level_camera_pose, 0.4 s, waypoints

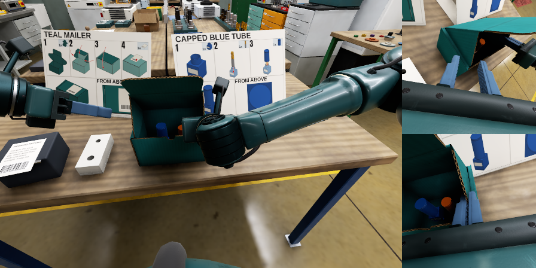R 8 281 379, -10 48 87, 99 0 11, 2. L -217 218 331, 63 57 53, 75 -27 -60, 34. Base. Camera 404, 0 65 76, 100 0 0
R502570345490548587599500511002 L446554333563557553575473440034 B500500500

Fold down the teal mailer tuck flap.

R502570345490548587599501511000 L447551333577554534564434460034
